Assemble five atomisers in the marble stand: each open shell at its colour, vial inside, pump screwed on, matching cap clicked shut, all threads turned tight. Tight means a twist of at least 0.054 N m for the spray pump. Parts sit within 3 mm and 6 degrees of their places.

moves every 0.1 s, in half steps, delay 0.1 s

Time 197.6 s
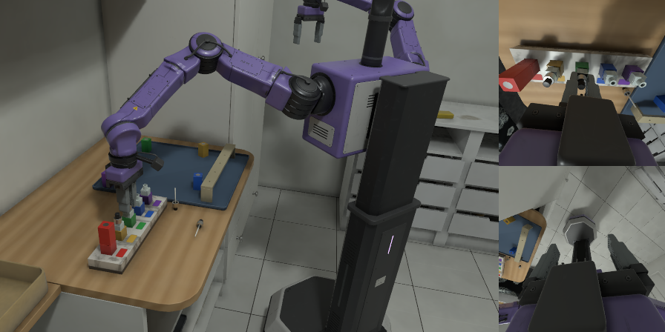C528 R560580657500600500584500554094e640549651 L428661478500600500549500587019e471570540

L500500500500650500500
L500500500500650500500e501496498
L500500500500650500500
L500500500500650500500e501494496
L501500502500650500500
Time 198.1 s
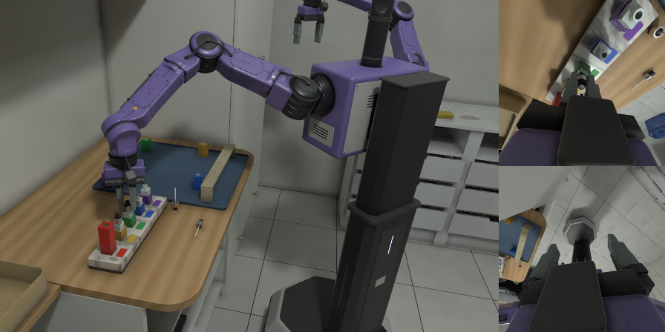C528 R560580657500600500584500554094e640549651 L428661478500600500600500504019e472569539

L501500502500642500510e501494496
L501500502500604500508
L500500500
L500500500
L500500500500506500500
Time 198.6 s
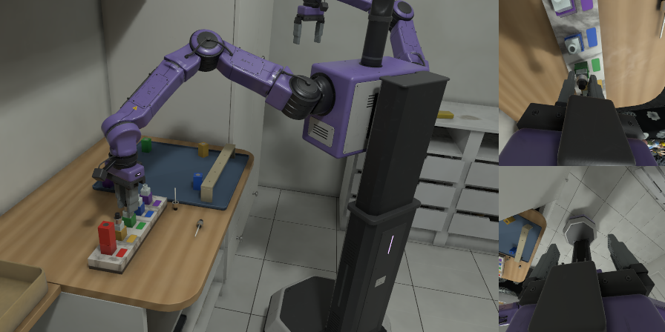C528 R560580657500600500584500554094e640549651 L428661478500600500581500442027e472568539

hold
hold
hold
L500498500500460500500
L500498500500420500500e499506502
L500498500501384502500
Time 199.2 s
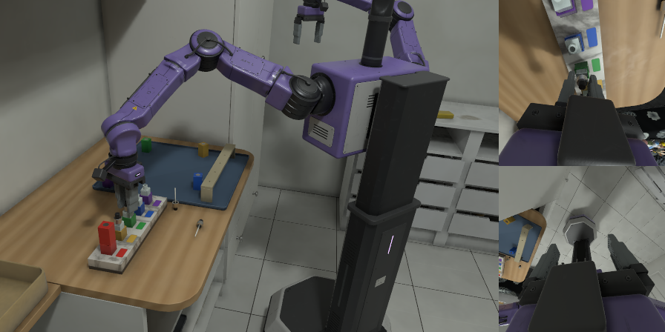C528 R560580657500600500584500554094e640549651 L427661478500600500589500454027e472568539

L500500500500372500500e498510507
L500500500500370500500
L502500499500370500500e497510505
L502500499500368500500
L502500499500368500500e497510505
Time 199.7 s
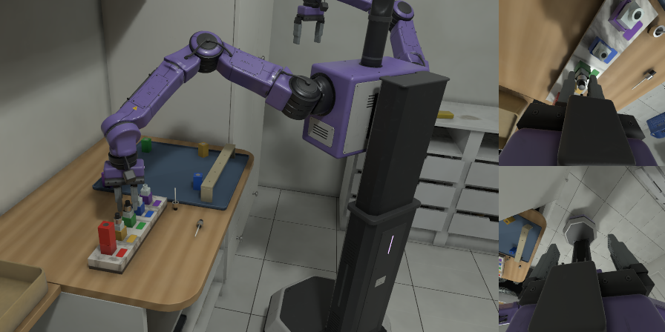C528 R560580657500600500584500554094e640550651 L428661478500600500592500540027e472569540

L500500500500368500500
L500500500500368500500
L500500500500370500500e499504502
L500500500500376500500
L500498500500410500500
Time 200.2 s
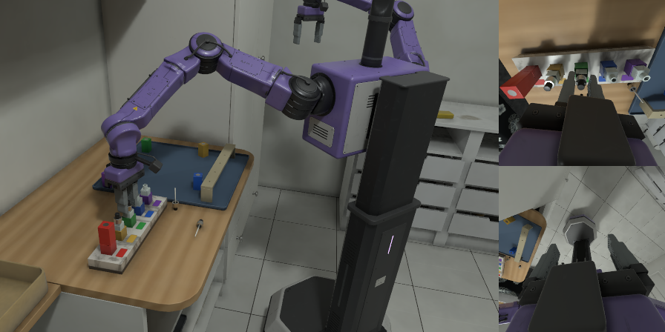C528 R560580657500600500584500554094e640550651 L428661478500600500526500596027e471570540

L500498500500448500500
hold
L500500500500494500484
hold
hold
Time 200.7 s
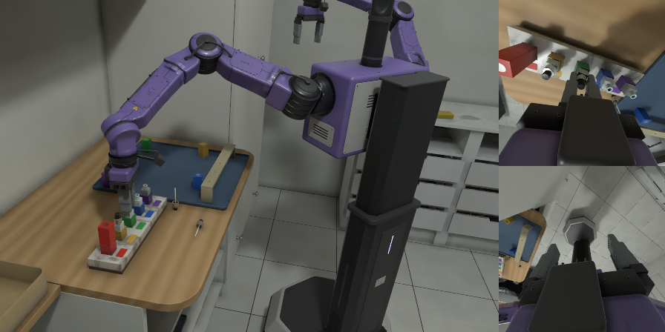C528 R560580657500600500584500554094e640549651 L428661478500600500503500600018e471570540

hold
L500500500501508502500
L500500500501540502500e501502502
L500500500500580500500
L500500500500610500500
L500500500500626500500e499498498
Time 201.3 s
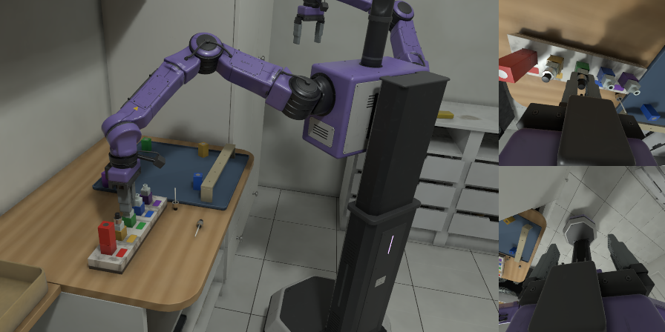C528 R560580657500600500584500554094e640550651 L428661478500600500527500596018e472570540

L500500500500630500500
L500502500500632500500
L500502500500632500500e501496498
L500500500500630500500
L500500500501630502500e502496499
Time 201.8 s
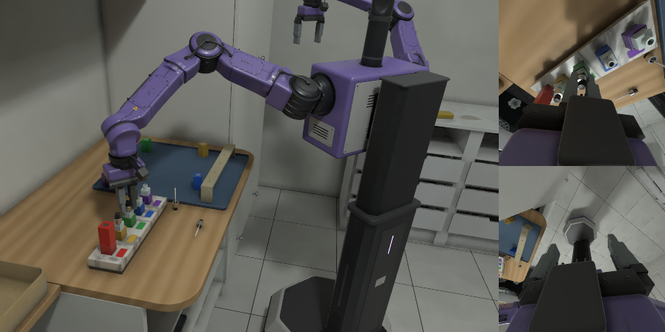C528 R560580657500600500584500554094e640549651 L428661478500600500588500548018e472569539

L500500500501630502500
L500500500501632502500
L498500501500626500500e501496498
L498500501500592500500
L498500501500554500500
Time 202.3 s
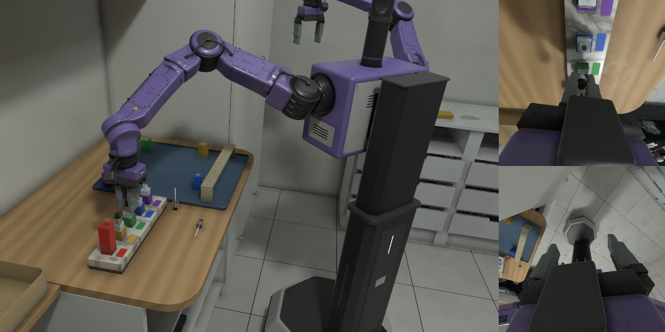C528 R560580657500600500584500554094e640550651 L428661478500600500593500462019e472568538

hold
hold
hold
hold
L500500500500514500500
L500500500500528500500e507476479
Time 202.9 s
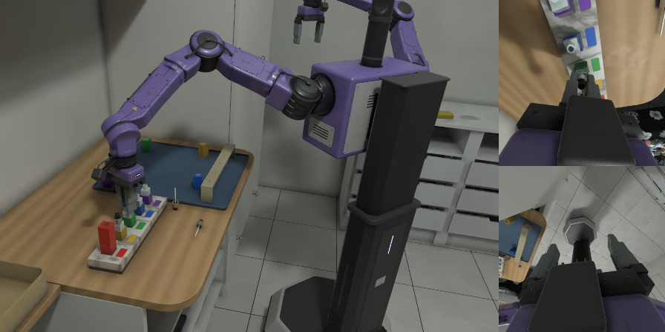C528 R560580657500600500584500554094e640550651 L428661478500600500581500442018e472568539

L500500500501534502500e512458461
hold
hold
hold
hold
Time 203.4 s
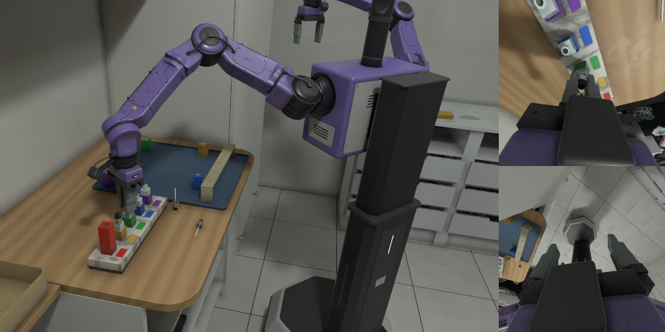C528 R560580657500600500584500554094e640549651 L428661478500600500571501430018e473563534

L499500502500498500500
L498500501500478500500
L498500501500458500512
L500500500500458500500
hold
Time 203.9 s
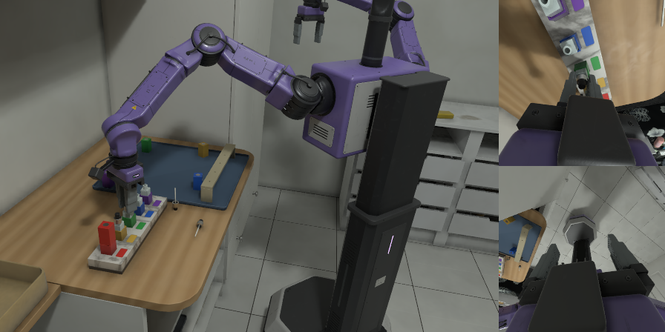C528 R560580657500600500584500554094e640550651 L427661478500600500577500436031e473563534

hold
L500496500
L500476500
L501452502
L510428512493494504500
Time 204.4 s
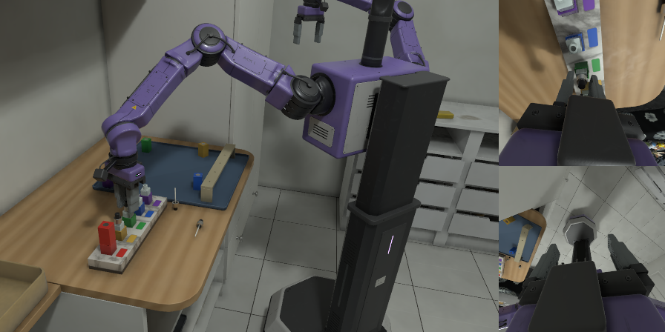C528 R560580657500600500584500554094e640550651 L427660478500600500584500446030e474562535

L520420526486488508500
L532438541477482513500e548464605
L539466551469478517500e551482625
L545492558465476516500e555504636
L546504560463474516500e561518639
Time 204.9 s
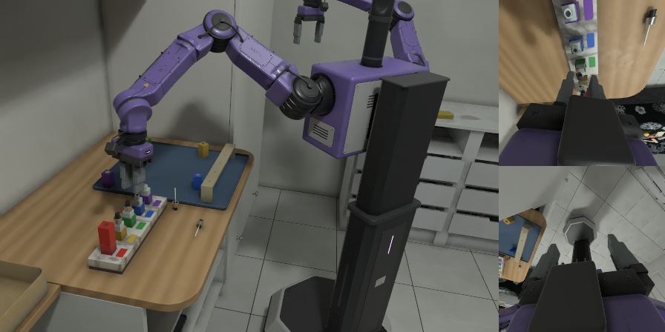C528 R560580657500600500584500554094e640549651 L432648484493599487589501454030e483556553

L548508559463474515500e567534637
L550506559462474513500
L549506557460474511500
L550504559460474511500
L550506559459474509500
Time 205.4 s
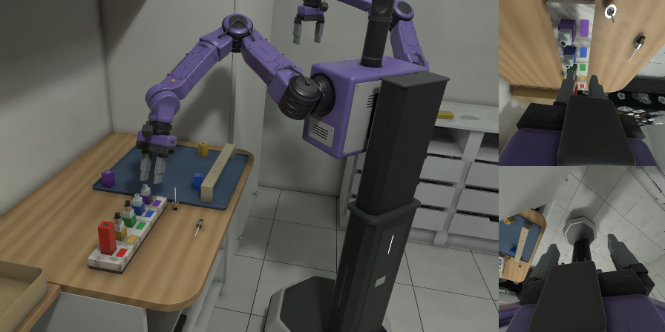C528 R560580657500600500584500554094e640549651 L442649496488591460596500471030e498565580

L550506559461474509500e603602600
L549508557460474507500
L547512556462476504500
L538528546468480503500e566568536
L525542530478486502500e533540516
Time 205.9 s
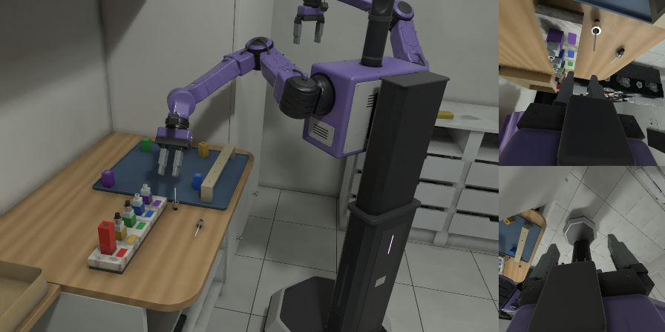C528 R560580657500600500584500554094e640549651 L451650508492576435599500488030e518584596

L513538515
hold
L502510501
hold
hold
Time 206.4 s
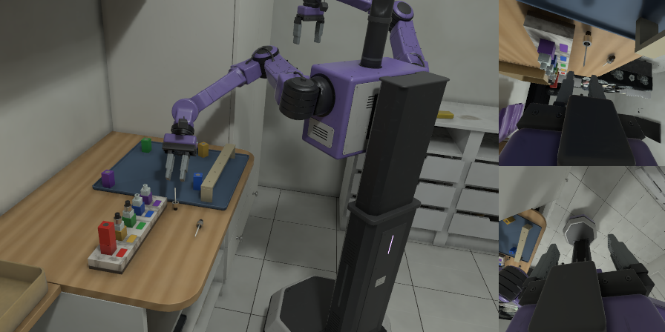C528 R560580657500600500584500554094e640550650 L454656510494571430600500492030e519586596

hold
L500520500e491500498
L500540500e482500495
L500562500e468498488
L500572500e466498489
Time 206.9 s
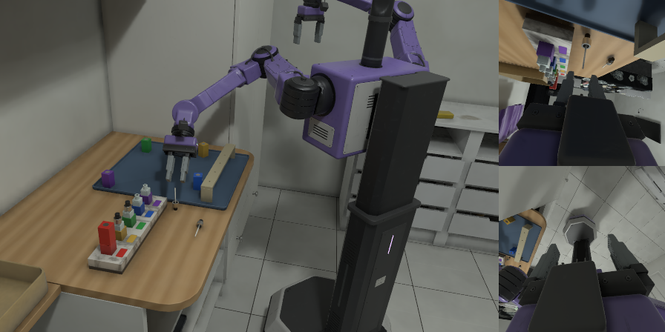C528 R560580657500600500584500554094e640550651 L454659511495571430600500492030e517586596

L499574502e463504487
L501572502e465516487
L501568502e475526492
L501560502
L500540500
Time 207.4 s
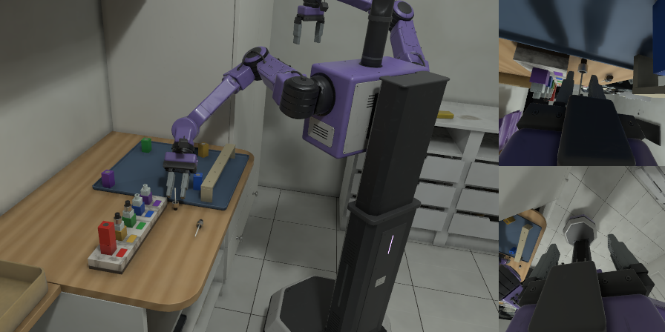C528 R560580657500600500584500554094e640550651 L454674511495571429600500492030e511589594

hold
L500508500
L500502500500500500482
hold
hold
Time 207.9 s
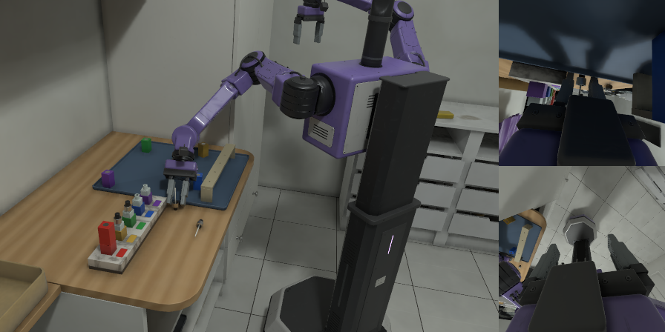C528 R560580657500600500584500554094e640550651 L454678511495571430600500492018e510591594

hold
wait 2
L500472500502498499500
L501446502506496500500
L497434513523490500500
L496446524542482501500e463382458
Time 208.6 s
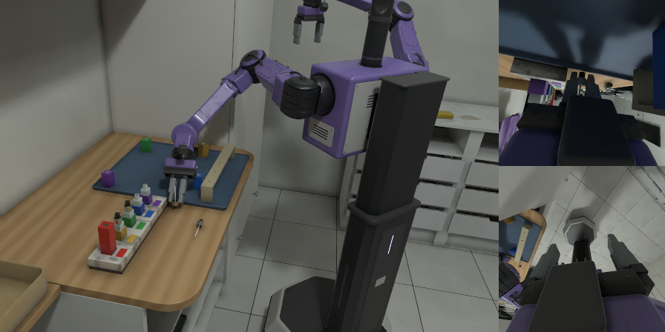C528 R560580657500600500584500554094e640550651 L454675511495571430600500493018e510589593

L495470535558474500500e442372433
L490492540567470502500
L490504540569470504500
L489506543569470508500
L489506543568470512500
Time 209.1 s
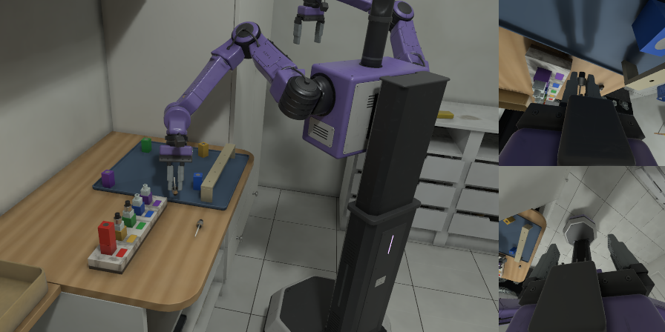C528 R560580657500600500584500554094e640550651 L452668518504593464599500511018e498560577

L489506543568470514500e452412364
L489506543567470517500e457424352
L489504543567470519500e464436342
L487504541567470523500e473446327
L487504541565470525500e479462321
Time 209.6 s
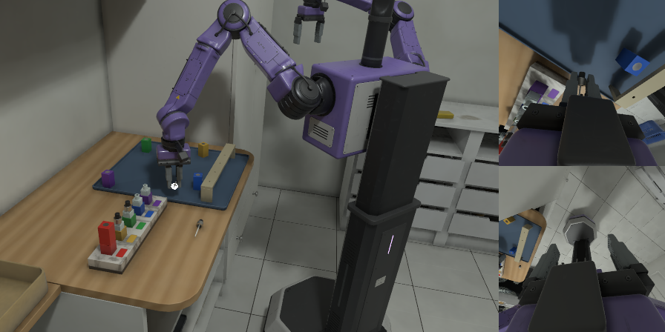C528 R560580657500600500584500554094e640550651 L450670526497599510595500532018e489545548

L487504541564470528500e483484334
L489504543562470530500e483506364
L488504541559470533500e479524394
L488506539555470534500e471540419
L487522528543476529500e460556445
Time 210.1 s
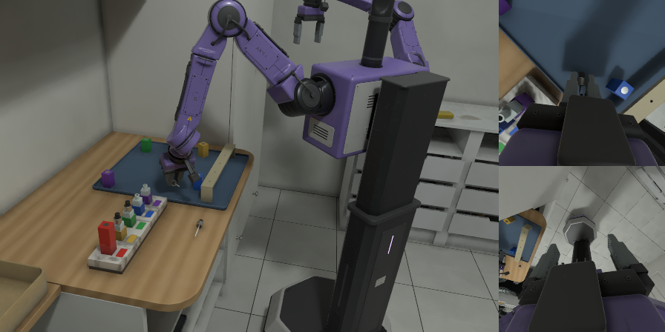C528 R560580657500600500584500554094e640550651 L448671534476586545587499549018e486544524

L490536515529482521500e455564467
L493536506e464552483
L496522501506496507500e479530493
hold
hold
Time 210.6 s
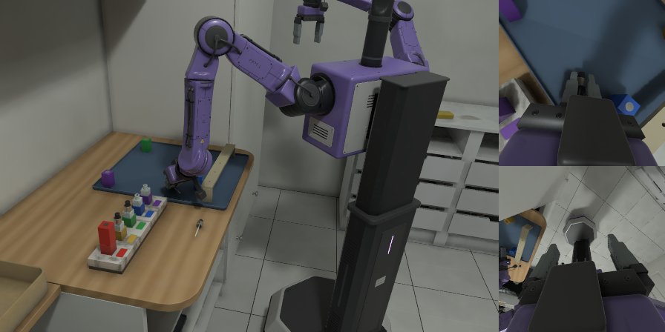C528 R559580657500600500584500554094e640549651 L446676538458571557581500559018e479554516

hold
hold
L500504500
L500508500
L501512502e491512507
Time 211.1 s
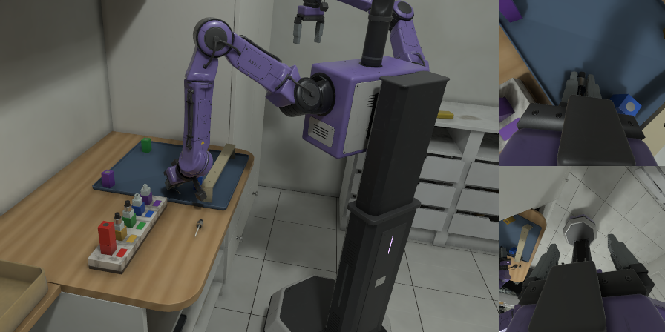C528 R560580657500600500584500554094e640549651 L446676538458570557581500559018e478555516

L500510500e492510508
hold
L500500500e501498498
hold
hold
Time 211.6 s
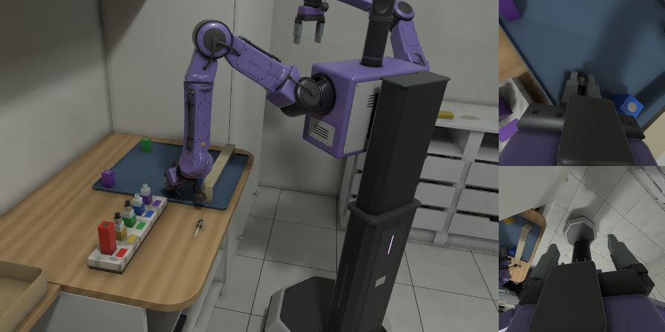C528 R560580657500600500584500554094e640549651 L446677538458570557581500559018e478555517

hold
hold
hold
L500500500500500500515
hold
hold
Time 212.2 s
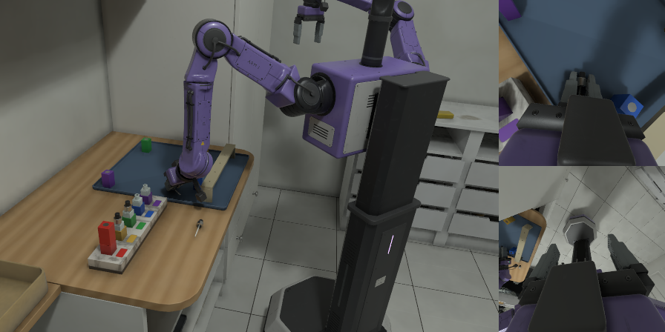C528 R560580657500600500584500554094e640549651 L446677538458570557581500559033e478555517

hold
hold
hold
hold
hold
L500474500e510478522
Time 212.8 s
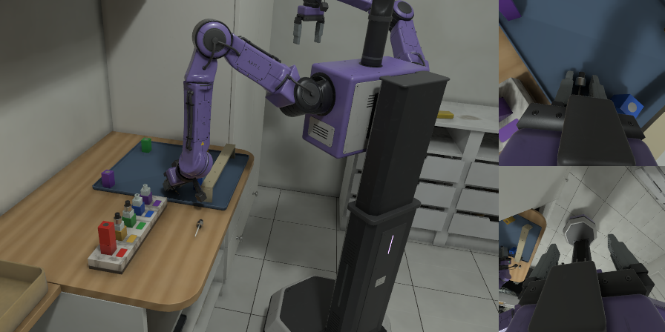C528 R560580657500600500584500554094e640549651 L446677538458570557581500559033e478555517

L501450498498502499500
L509424487490506493500
L520418474479512483500
L529438457464520477500
L536466442455526471500
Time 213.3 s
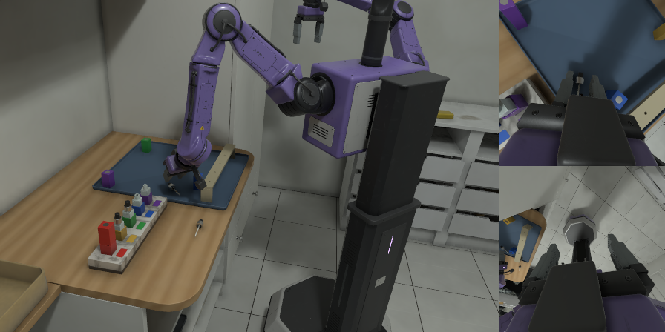C528 R560580657500600500584500554094e640549651 L448665534466578553584500554033e486543528

L541492432446528469500
L540502429444530470500e519512619
L542504428440530471500
L542502428441532473500
L543502430440532477500
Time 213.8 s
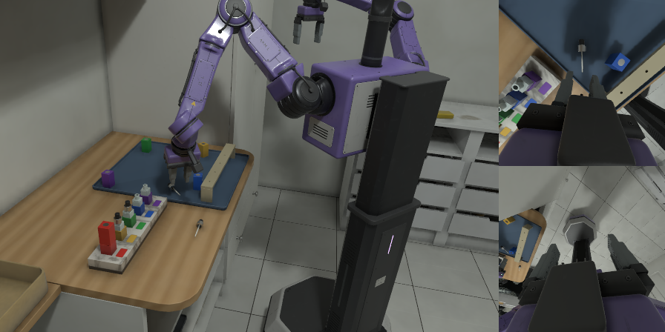C528 R560580657500600500584500554094e640549651 L456664522488596527592500538033e490543546

L542502428438532480500
L540502429437530482500e525562611
L540500427436530485500e529570610
L540500429437530489500e533578605
L540498429437530490500
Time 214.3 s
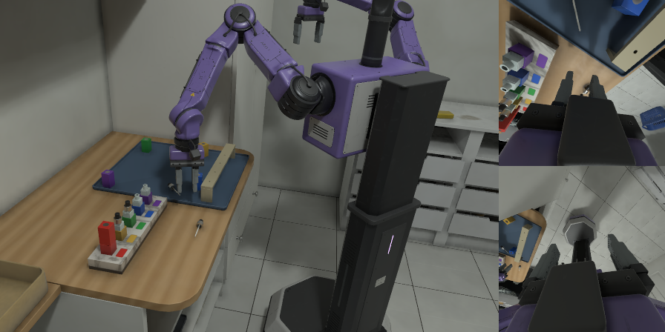C528 R560580657500600500584500554094e640549651 L464664507503598481599500516033e496556572

L540498429436530493500
L538498429436530495500
L538498429435530499500
L535502432438530501500e542590561
L529518446449524502500e523582539
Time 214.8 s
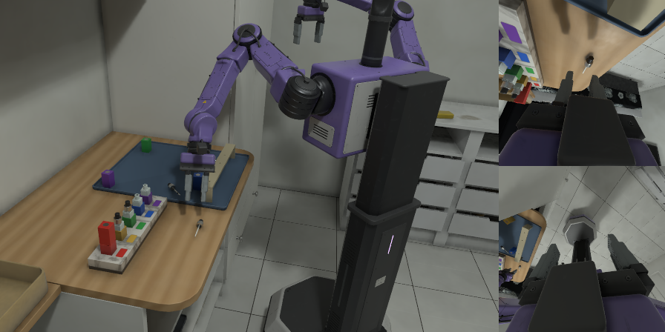C528 R560580657500600500584500554094e640549651 L472664493497581442600500495033e504572587

L520536461465516501500e502570520
L511536480482508501500
L506524490
hold
hold
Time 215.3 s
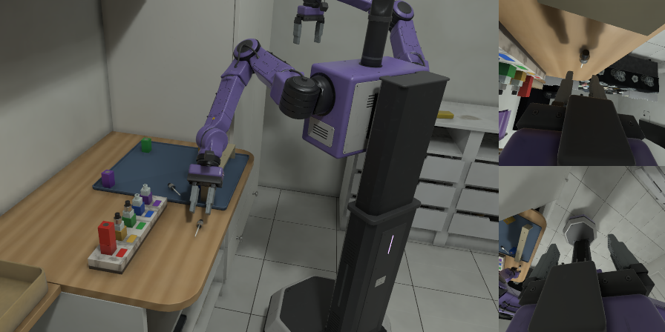C528 R560580657500600500584500554094e640549651 L474669487491571430599500488033e504581590

hold
hold
L499518502
L497536505500498500500
L498550507
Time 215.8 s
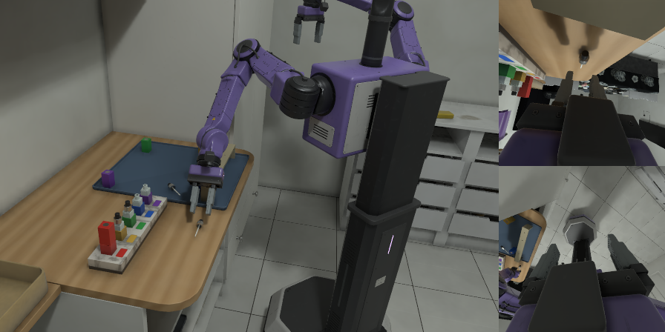C528 R560580657500600500584500554094e640550651 L474671488492571430599500488033e504582589

L499552504
L501538502e489526497
Le494512500
hold
L500500500500500500480
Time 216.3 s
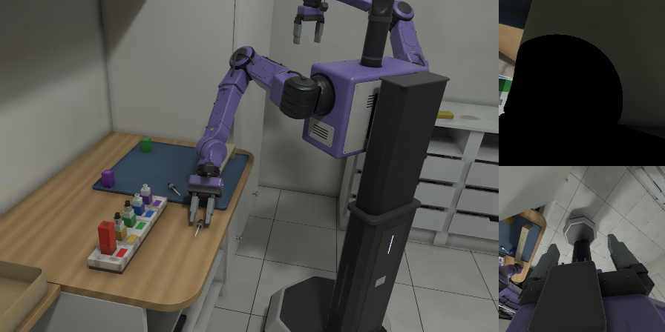C528 R560580657500600500584500554094e640550651 L474678488492571430599500488033e502587589

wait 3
L500500500
L500500500500500500494
hold
hold
L498474501502500501500
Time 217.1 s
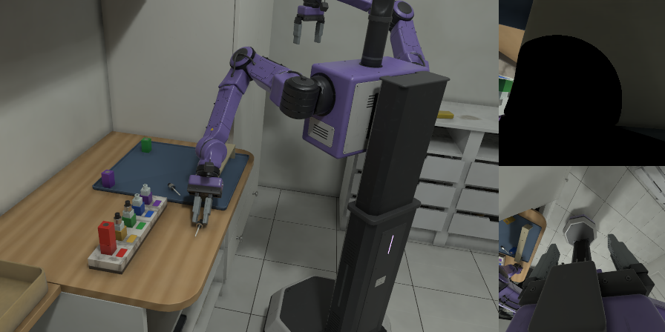C528 R560580657500600500584500554094e640550651 L474678488492571430599500488019e502587589

L493448504506498500500
L478426510525492499500
L463424516543488496500
L450434520557482497500e455380427
L444446522565482496500e451390412
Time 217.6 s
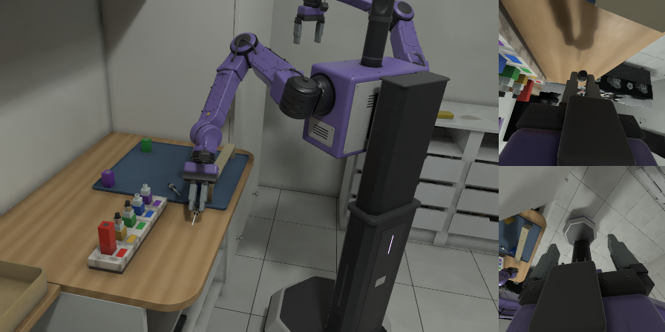C528 R560580657500600500584500554094e640550651 L469666491496582444600500494019e499571583

L440454525568480500500e450402402
L440456525569482502500
L439456527568482504500
L439456527568482506500
L439456527568480506500
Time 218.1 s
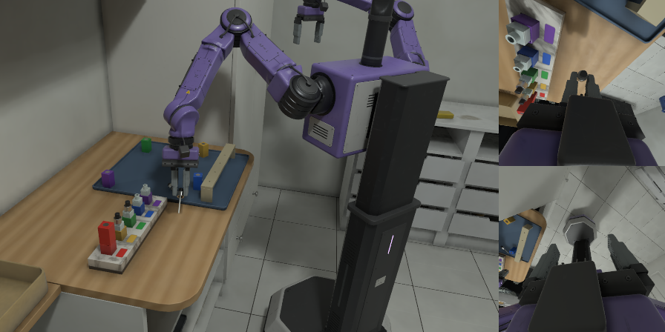C528 R560580657500600500584500554094e640549651 L457657496500599487600501507019e490552562

L439456525569480508500e480444367
L439454525569480510500e486456367
L439454525568480512500
L439452525568482514500
L439454525567482517500
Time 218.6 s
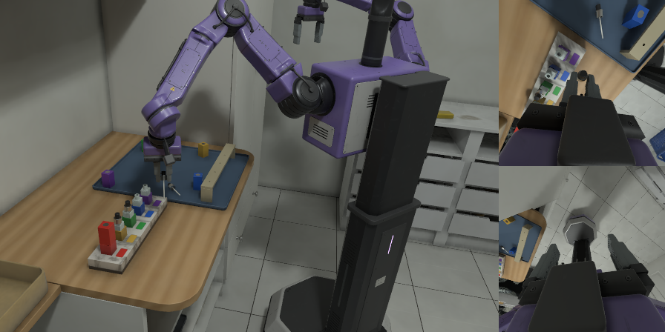C528 R560580657500600500584500554094e640549651 L445648501493594533598500521019e487543536

L437454526567480519500e499496384
L439458525564480520500e491514409
L450482520552484517500e479530439
L463510516537490513500e472540458
L480522510521494509500e475534476
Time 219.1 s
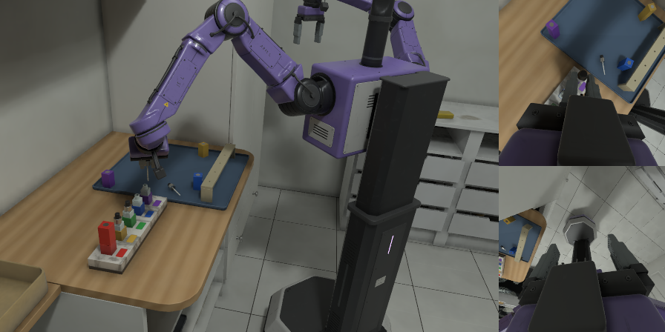C528 R560580657500600500584500554094e640550651 L435641506479574564595500531019e486544520

hold
hold
hold
hold
hold
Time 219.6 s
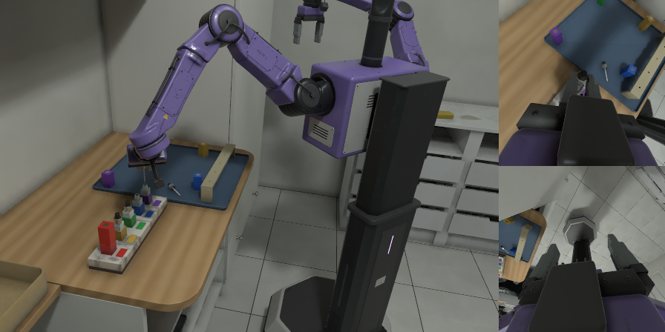C528 R560580657500600500584500554094e640550651 L433644507476569568594500533019e483548517

L500502500
L499506498e493508504
L501510498502500499500e488512508
L502512499e484516511
L500514500e488514508
L500516500500500500500
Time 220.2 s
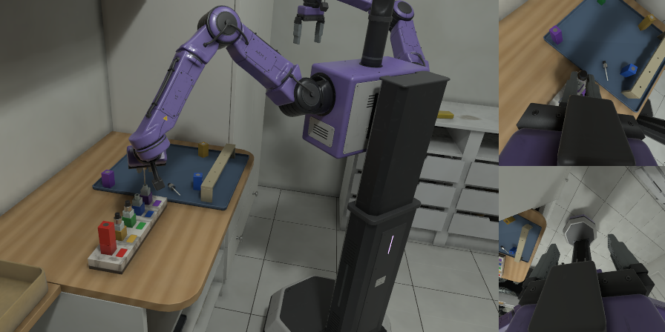C528 R560580657500600500584500554094e640549651 L433646506476569568594500533019e481550518

L500516500
L502514499
L502514499
L500514500
L500516500
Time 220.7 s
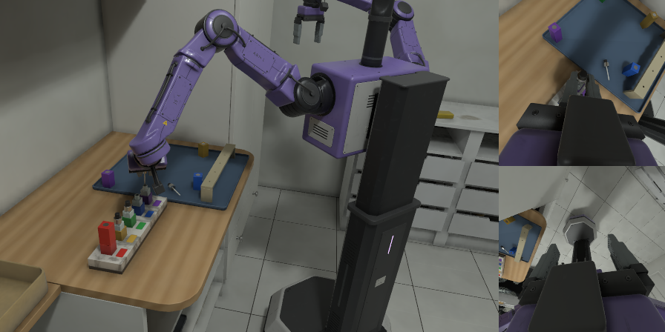C528 R560580657500600500584500554094e640549651 L433649506476569568594500533019e480552518

L500500500
hold
hold
hold
hold
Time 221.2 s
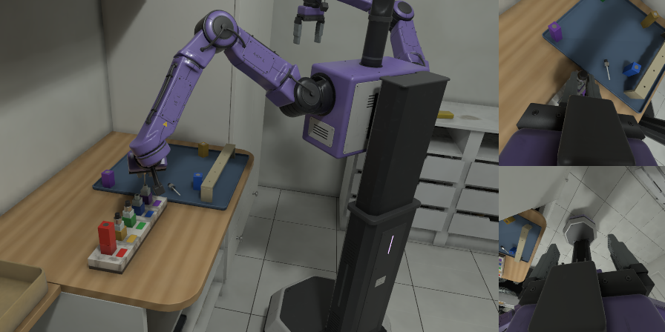C528 R560580657500600500584500554094e640550651 L433649506476569568594500533019e480551518

hold
L500482500
L500468500
L500468500
L502478499
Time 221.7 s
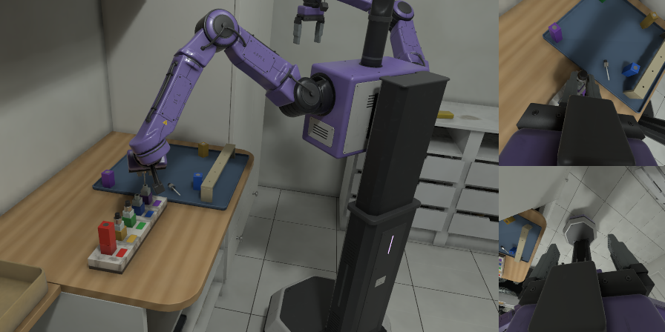C528 R560580657500600500584500554094e640549651 L433646506476569568594500533019e482549519

hold
hold
hold
hold
L500504500
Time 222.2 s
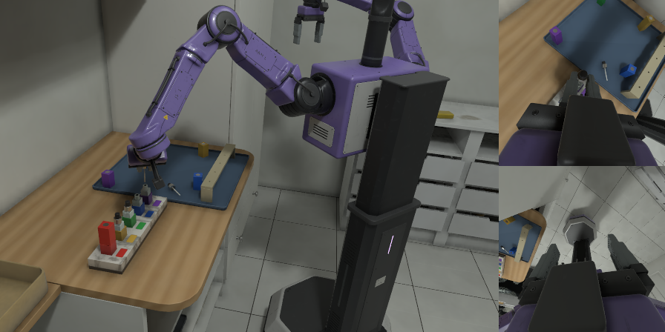C528 R560580657500600500584500554094e640550651 L433644506476569568594500533019e482549519

L502508499
L502512499
L502512499
L500514500
L500514500
